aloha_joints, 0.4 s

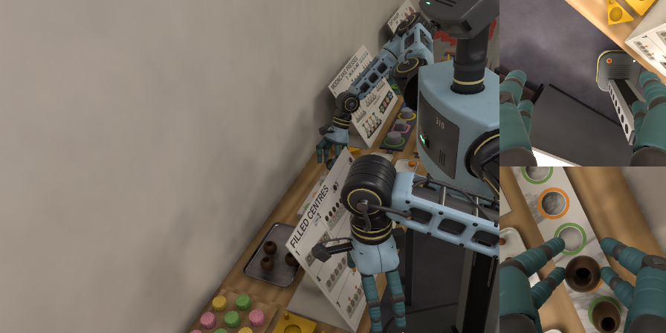R joints 68 120 -107 131 -90 27 -118, 302 -396 939, 44 25 -86, 49 -87 0, 35, tips 19 -26 131, 19 26 131, -19 27 131, -19 -27 131. L joints 152 75 -128 106 110 -107 119, 394 380 1225, 0 0 -100, 0 -100 0, 112, tips 19 66 131, 19 -66 131, -19 -66 131, -19 66 131. Torso joints 785. Base. Camera 529 830 1823, 3 -83 -56, -98 9 -19
[2.650, 1.312, -2.240, 1.851, 1.916, -1.875, 2.075, 1.00, 0.019, 0.066, 0.131, 0.019, -0.066, 0.131, -0.019, -0.066, 0.131, -0.019, 0.066, 0.131, 1.179, 2.100, -1.869, 2.290, -1.573, 0.471, -2.066, 0.31, 0.019, -0.026, 0.131, 0.019, 0.026, 0.131, -0.019, 0.027, 0.131, -0.019, -0.027, 0.131, 0.785, 0.000, 0.000, 0.000]

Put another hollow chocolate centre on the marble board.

[2.651, 1.311, -2.239, 1.851, 1.916, -1.876, 2.075, 1.00, 0.019, 0.066, 0.131, 0.019, -0.066, 0.131, -0.019, -0.066, 0.131, -0.019, 0.066, 0.131, 1.167, 2.109, -1.892, 2.256, -1.515, 0.443, -2.143, 0.32, 0.019, -0.026, 0.131, 0.019, 0.026, 0.131, -0.019, 0.016, 0.129, -0.019, -0.017, 0.129, 0.784, 0.000, 0.000, 0.000]
